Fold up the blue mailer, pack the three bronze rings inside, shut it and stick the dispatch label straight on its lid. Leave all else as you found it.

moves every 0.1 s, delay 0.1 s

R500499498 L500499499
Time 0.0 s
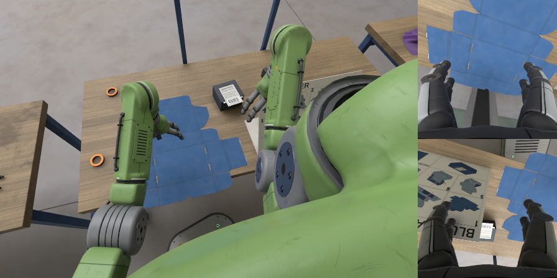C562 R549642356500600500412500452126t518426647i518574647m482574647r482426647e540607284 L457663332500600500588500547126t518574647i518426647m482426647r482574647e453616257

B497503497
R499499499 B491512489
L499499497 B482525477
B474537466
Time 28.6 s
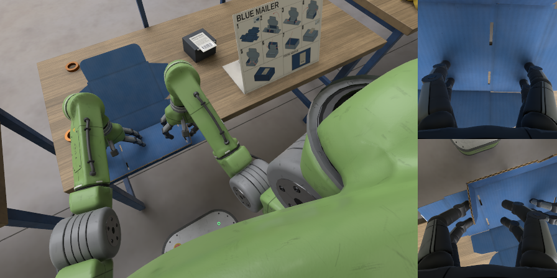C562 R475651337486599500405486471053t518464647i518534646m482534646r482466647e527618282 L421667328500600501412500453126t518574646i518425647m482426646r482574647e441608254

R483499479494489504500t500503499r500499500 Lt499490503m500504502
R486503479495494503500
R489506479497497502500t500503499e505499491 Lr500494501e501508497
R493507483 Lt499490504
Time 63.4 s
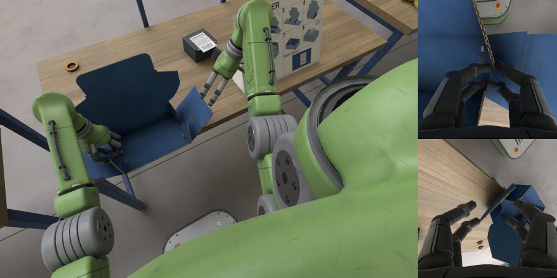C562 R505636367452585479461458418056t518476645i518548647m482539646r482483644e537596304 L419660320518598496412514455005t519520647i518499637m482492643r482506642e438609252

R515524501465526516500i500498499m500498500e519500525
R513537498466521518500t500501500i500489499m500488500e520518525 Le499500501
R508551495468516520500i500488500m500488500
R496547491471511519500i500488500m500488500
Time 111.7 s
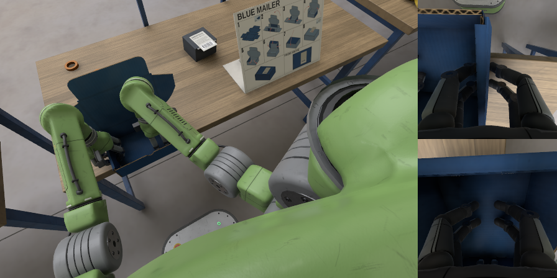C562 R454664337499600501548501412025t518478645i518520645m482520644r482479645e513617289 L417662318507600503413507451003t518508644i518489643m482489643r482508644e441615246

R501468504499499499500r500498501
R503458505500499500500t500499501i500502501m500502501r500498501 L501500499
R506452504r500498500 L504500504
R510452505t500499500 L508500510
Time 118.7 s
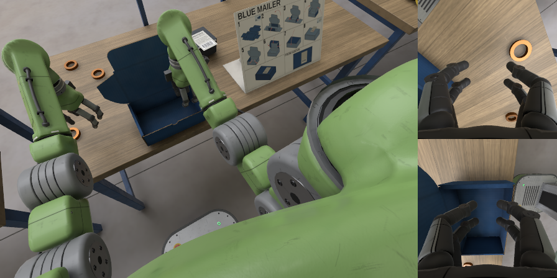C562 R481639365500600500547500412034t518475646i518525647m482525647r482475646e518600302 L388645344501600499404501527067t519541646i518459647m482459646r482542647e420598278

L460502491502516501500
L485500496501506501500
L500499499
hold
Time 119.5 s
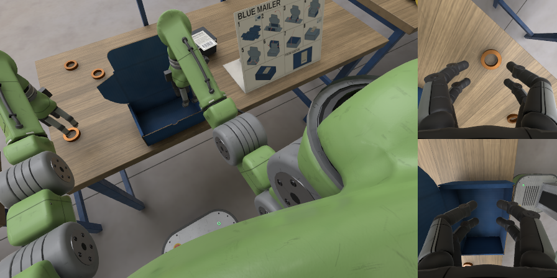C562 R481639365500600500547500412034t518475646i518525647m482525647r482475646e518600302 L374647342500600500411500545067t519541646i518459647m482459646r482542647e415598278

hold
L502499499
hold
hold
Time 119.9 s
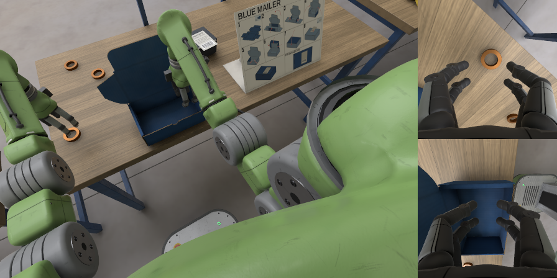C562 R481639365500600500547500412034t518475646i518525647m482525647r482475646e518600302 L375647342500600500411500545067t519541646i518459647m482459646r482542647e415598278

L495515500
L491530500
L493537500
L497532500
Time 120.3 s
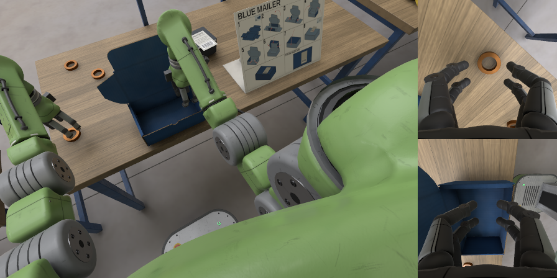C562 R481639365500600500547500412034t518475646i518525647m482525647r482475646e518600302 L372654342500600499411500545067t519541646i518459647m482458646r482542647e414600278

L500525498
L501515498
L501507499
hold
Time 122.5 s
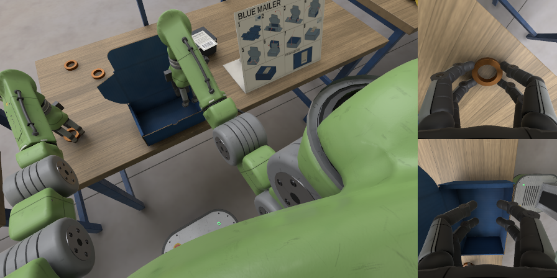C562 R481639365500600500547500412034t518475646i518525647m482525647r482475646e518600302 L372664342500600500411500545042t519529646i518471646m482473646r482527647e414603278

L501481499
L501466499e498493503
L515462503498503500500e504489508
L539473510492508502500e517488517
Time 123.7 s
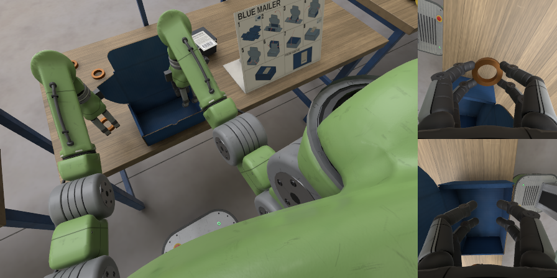C562 R481639365500600500547500412034t518475646i518525647m482525647r482475646e518600302 L420643343505600507434498575042t519529646i518471646m482474646r482527646e438607270

L557490530494515501500
L560503523495514505500
L551518510498511506500
L527531502
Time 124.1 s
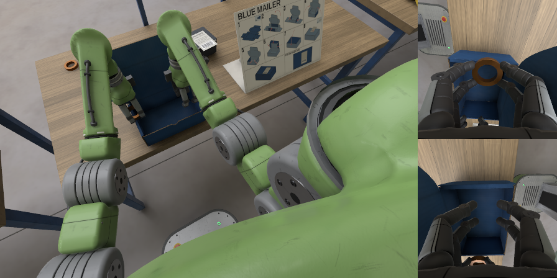C563 R481639365500600499547499412034t518475646i518525647m482525647r482475646e518600301 L443641351502600499451502587042t519529646i518471646m482474646r482527646e448602278

L506540498501502501500
L498540498
L498533499
L499524499
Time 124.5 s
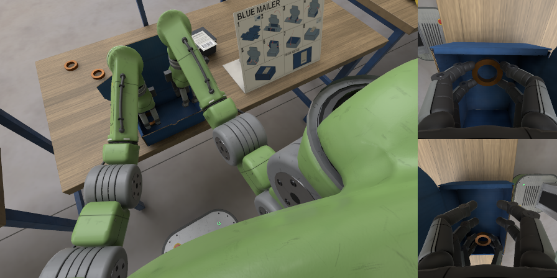C562 R481639365500600500547500412034t518475646i518525647m482525647r482475646e518600302 L447655352499600499454500589042t519529646i518471646m482474646r482527646e449610277

L500515499
L500508498
L500503498
hold
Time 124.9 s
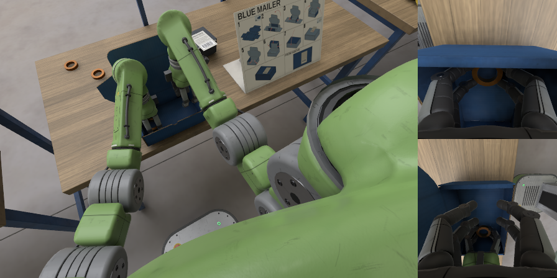C562 R481639365500600500547500412034t518475646i518525647m482525647r482475646e518600301 L447663352500600500454500589042t519529646i518471646m482474646r482527646e449613276

hold
hold
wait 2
L499499498
hold
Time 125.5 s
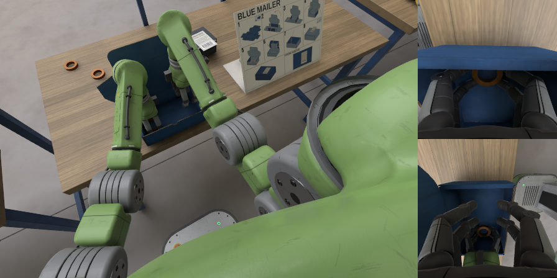C562 R481639365500600500547500412034t518475646i518525647m482525647r482475646e518600302 L447664352500600500454500589042t519529646i518471646m482474646r482527646e449614276

hold
hold
Lt499493499i500511498m500509498r500490498
Lt500501500i500501500m500501500r500499500
Li500499500m500499500r500501500
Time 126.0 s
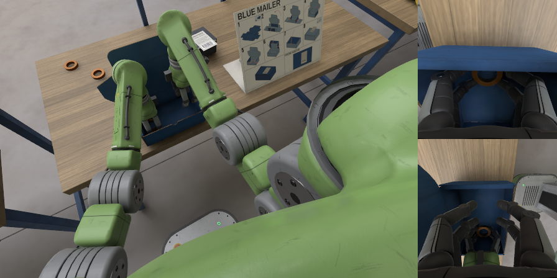C562 R481639365500600500547500412034t518475646i518525647m482525647r482475646e518600302 L446664352500600500454500589044t519530646i518470646m482472647r482528647e449614276

Lt500501500i500499500m500499500r500501500
Lt500501500i500498500m500498500r500502500
Lt500502500i500498500m500498500r500502500
Lt500509500i500491500m500489500r500511500
Lt499512500i500489500m500487500r500512500
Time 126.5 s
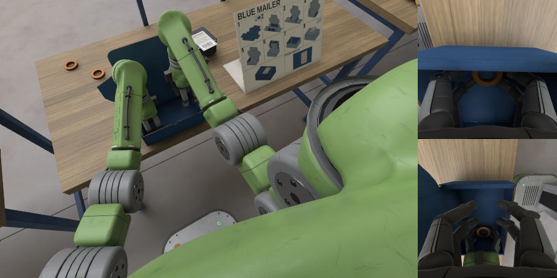C562 R481639365500600500547500412034t518475646i518525647m482525647r482475646e518600302 L446664352500600500454500589049t519532646i518468646m482470647r482531647e449614276

Lt499508500i500492500
Lm500495500
hold
hold
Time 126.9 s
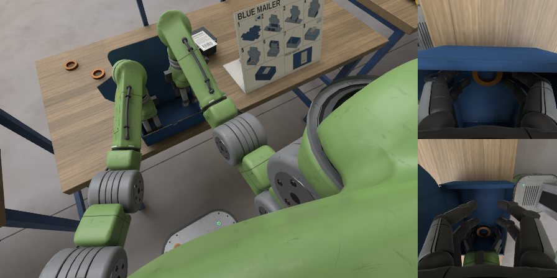C562 R481639365500600500547500412034t518475646i518525647m482525647r482475646e518600302 L446664352500600500454500589067t518542646i518459647m482458647r482542647e449614276

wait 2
L500498499
hold
L500490499
L500477498
L500460499
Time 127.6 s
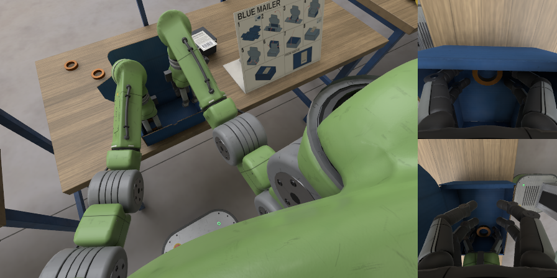C562 R481639365500600500547500412034t518475646i518525647m482525647r482475646e518600302 L447661352500600500454500589067t518542646i518459646m482458647r482542647e449612276

L500448499
L500453499
L500475499
hold
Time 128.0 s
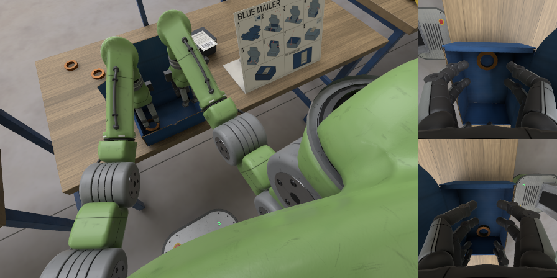C562 R481639365500600500547500412034t518475646i518525647m482525647r482475646e518600302 L446644352499600501454499589067t518542646i518459646m482458647r482542647e449604278

L500499499
hold
hold
R500497498 L500497498
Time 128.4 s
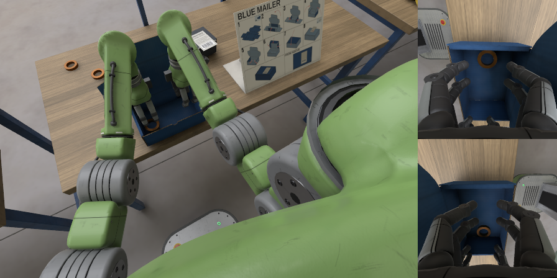C562 R481639365500600500547499412034t518475646i518525647m482525647r482475646e518600302 L447643352500600500454500589067t518542646i518459646m482458647r482542647e449603278

R500491498e500492501 L500491498e499490501
R500482499e500483501 L500483499e499481501
R500474499e499476502 L500474499e499475501
R500471498e499473502 L500471498e499473502
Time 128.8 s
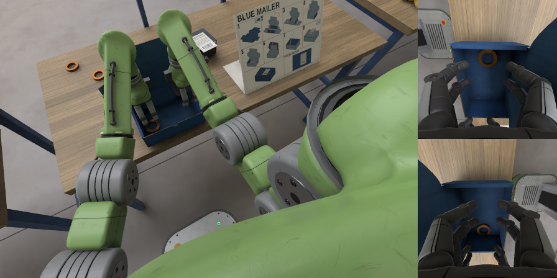C562 R481639365500600500547500412034t518475646i518525647m482525647r482475646e518598302 L447643352500600500454500589067t518542646i518459646m482458647r482542647e449601278

R500471498e499473501 L500471499e499473502
R500474499e499475501 L500474499e499474502
R500477499e500477501 L500477499e499477501
R500483499e500482501 L500483498e499481500
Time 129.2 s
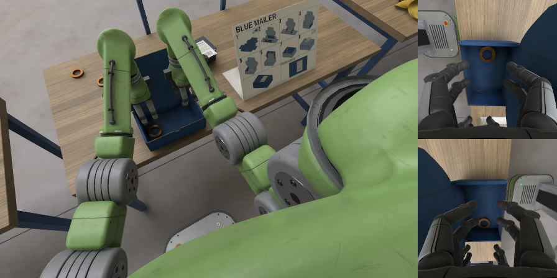C562 R481638365500600500548500412034t518475646i518525647m482525647r482475646e518599302 L447641352500600500454500589067t518542646i518459646m482458647r482542647e449601278

R500491499e500490501 L500491498e499489500
hold
hold
hold
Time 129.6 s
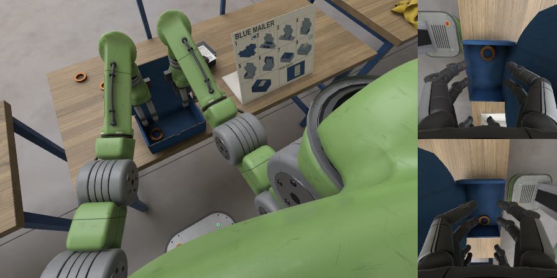C562 R481639365500600500547500412034t518475646i518525647m482525647r482475646e518600302 L447643352500600500454500589067t518542646i518459646m482458647r482542647e449602278

hold
R516494511510499505500 L496483477505503500500
R532490524521498510500 L492468455510507500500
R547484524527498513500 L476463462513502502500
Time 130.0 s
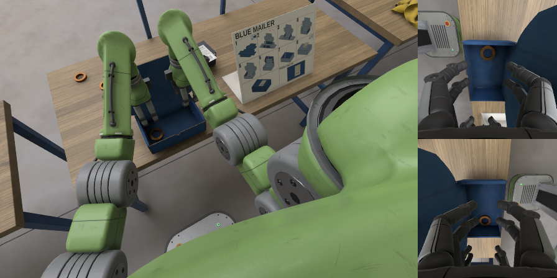C563 R483638367498600504548504412034t518475646i518525647m482525647r482475646e520602300 L446641349500600502455498589067t518542646i518459646m482458647r482542647e449602274

R556477516529499515500e518523485 L454469492513493504500e485494484
R560474508529501516500 L437484521510486505500
R560473502528502517500 L433501538506484505500
R544479497520501513500 L436518535500487504500
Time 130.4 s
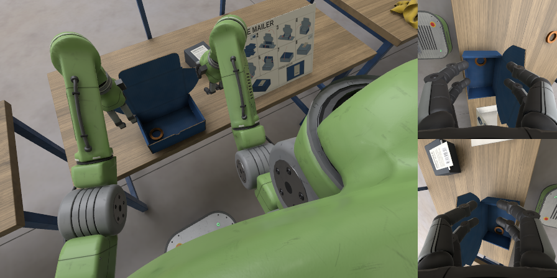C562 R503630377478589541543546423034t518475646i518525647m482525647r482475646e532617290 L429629346495598520450480585067t518542646i518458646m482458647r482542647e443603266

R521488498510501506500 L440530520494491503500
R504496498 L445541501490493500500
L450549485488492495500
L448549480492487492500
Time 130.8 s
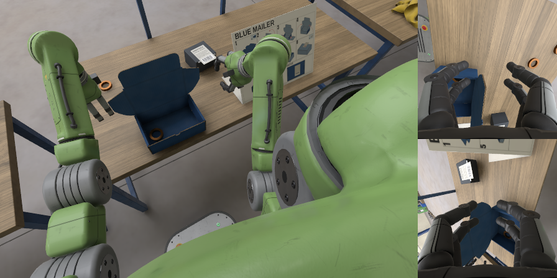C562 R515624376469576557536565433034t518475646i518525647m482525647r482475646e537622278 L403643353490599508438487577067t518542646i518458646m482458647r482542647e431601277

L441542482499479491500
L438537485505474491500
L439536485509474490500
L455528487508481492500
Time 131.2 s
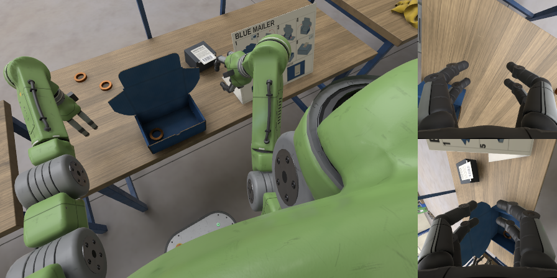C562 R515624376469576557536565433034t518475646i518525647m482525647r482475646e537622278 L380660347503600506417499556067t518542646i518458646m482458647r482542647e416602276

L478513493504490497500
L496502498502497500500
hold
L502499499
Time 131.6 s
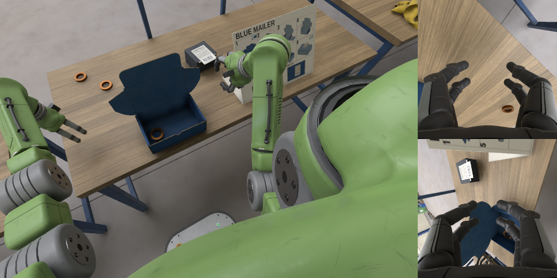C562 R515624376470576557536564433034t518475646i518525647m482525647r482475646e538622278 L371666345507599512411501545067t518542646i518458646m482458647r482542647e413603274

hold
hold
L500501499
hold
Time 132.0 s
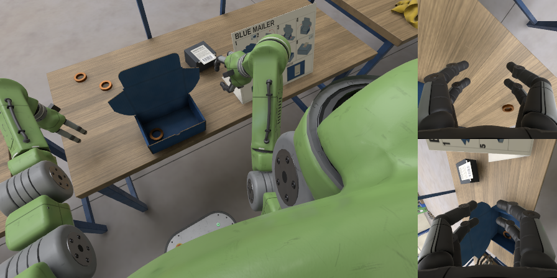C562 R515624376469576557536564432034t518475646i518525647m482525647r482475646e537622278 L371666345507599513411500545067t518542646i518458646m482458647r482542647e412603274

hold
R501499499
hold
L501499499
B504499500
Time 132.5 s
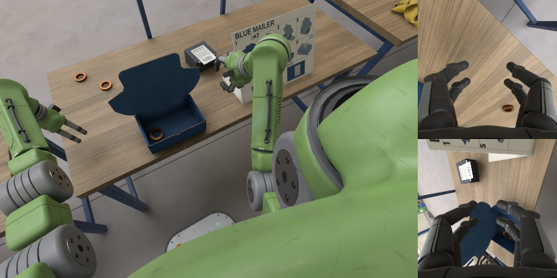C562 R515624376469576557536564432034t518475646i518525647m482525647r482475646e537622278 L371666345507599513411500545067t518542646i518458646m482458647r482542647e412603274

B511498500
B520496500
B527494500
B534493499
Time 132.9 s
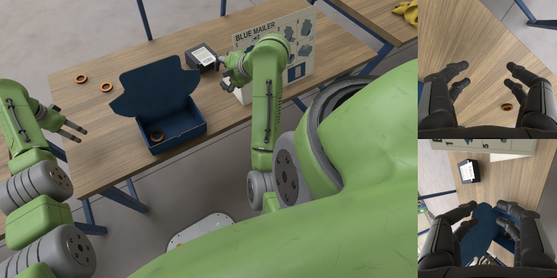C562 R514623377469576557536565433034t518475646i518525647m482525647r482475646e536622282 L371666346507599513411500545067t518542646i518458646m482458647r482542647e411603278

B541492499
B546491499
B550489500
B554488500
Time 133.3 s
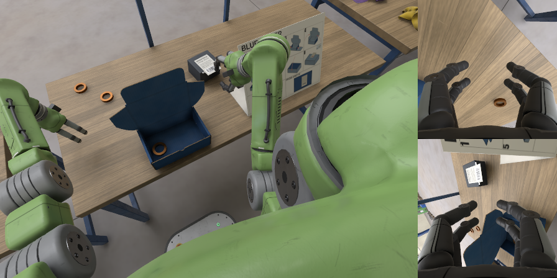C562 R515624376470577557536564432034t518475646i518525647m482525647r482475646e537622281 L371666345507599512411500545067t518542646i518458646m482458647r482542647e412603278

B557488500
B558488499
B558488499
B557488499
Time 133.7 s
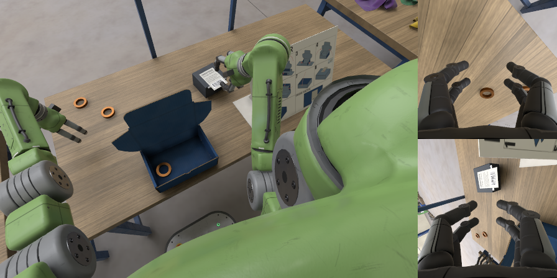C562 R515624376469577557536564432034t518475646i518525647m482525647r482475646e536622281 L371666345507599512411500545067t518542646i518458646m482458647r482542647e411603277

B556489499
B553489499
B548490500
B543491500
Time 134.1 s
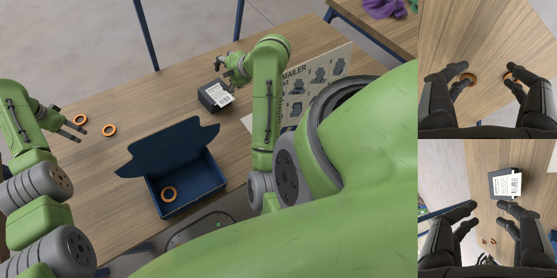C562 R515624375470577557536564432034t518475646i518525647m482525647r482475646e537622280 L371666345507599512411500545067t518542646i518458646m482458647r482542647e412603276

B538492500
B532493499
B524495500
B516497500
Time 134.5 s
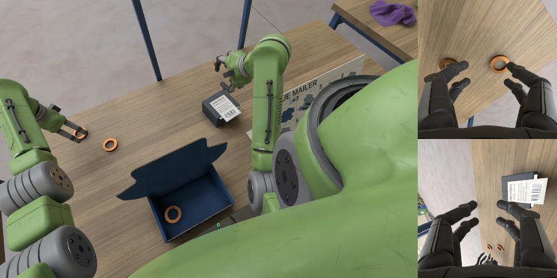C563 R515624375470577557536564432034t518475646i518525647m482525647r482475646e537622278 L371666344507599512411500545067t518542646i518458646m482458647r482542647e413603274

B508499500
hold
hold
hold
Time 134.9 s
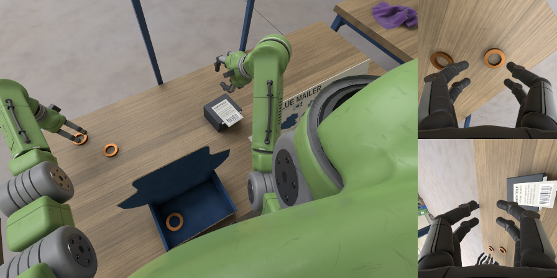C563 R515624375469577557536564432034t518475646i518525647m482525647r482475646e538622277 L371666344507599512411500545067t518542646i518458646m482458647r482542647e413603273

hold
hold
L493516507
L486529511
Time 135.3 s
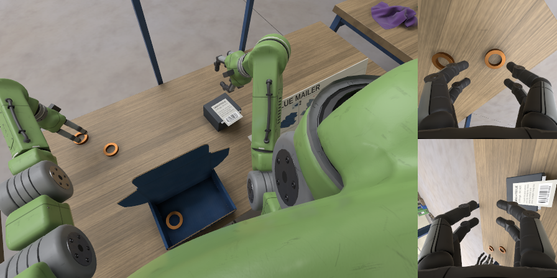C562 R515624376469577557536564432034t518475646i518525647m482525647r482475646e537622278 L371666345507599513411500545067t518542646i518458646m482458647r482542647e411602276

L488535508500499501500
L495531502
L500524499
L501515499
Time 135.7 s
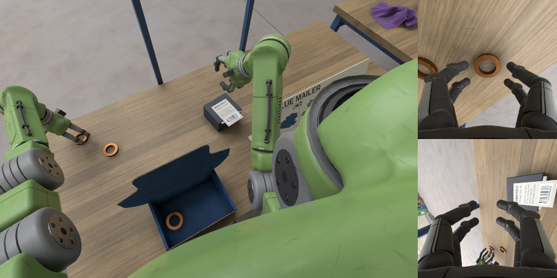C562 R515624375470577557536564432034t518475646i518525647m482525647r482475646e538622278 L367679348507599512410501544067t518542646i518458646m482458647r482542647e408599280

L501507499
hold
L501502498500500500500
hold
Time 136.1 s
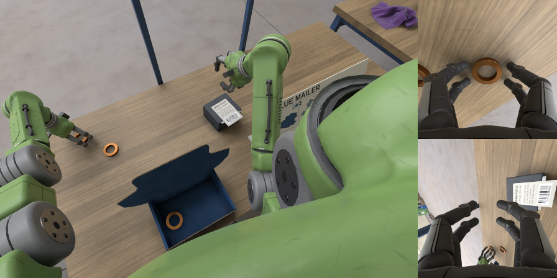C562 R515624376469576557536565433034t518475646i518525647m482525647r482475646e537622279 L367683349506599512410500544068t518542646i518458646m482458647r482542647e407598282

hold
Lt500497500i500503501m500503500r500497500
Lt500495500i500505501m500505500r500495500
Lt500495500
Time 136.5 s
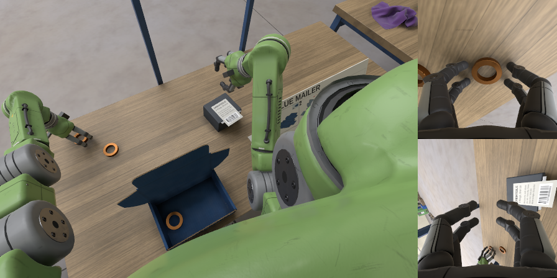C562 R515624376469576557536564432034t518475646i518525647m482525647r482475646e537622278 L367683348506599512410500544066t518540646i518458646m482459647r482541647e407597282

Lt500495500i500505500m500505500r500495500
L501502499t500495500i500505500m500505500r500495500
Lt500495500i500505500m500505500r500495500
Lt500495500i500500501m500505500r500495500
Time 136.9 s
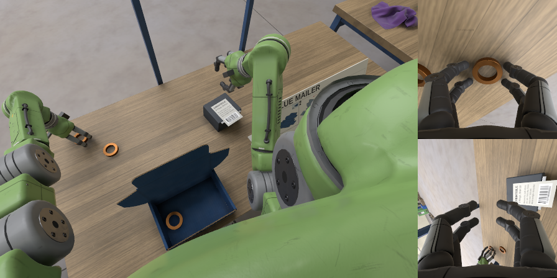C562 R515624376469576557536564432034t518475646i518525647m482525647r482475646e537622279 L367683349506599512410500544059t518534647i518460646m482465647r482535647e406597282

Lt500495500m500505500r500495500
Lt500495500m500505500r500495500
Lt500495500m500505500r500494500
Lt500501500m500501500r500494500
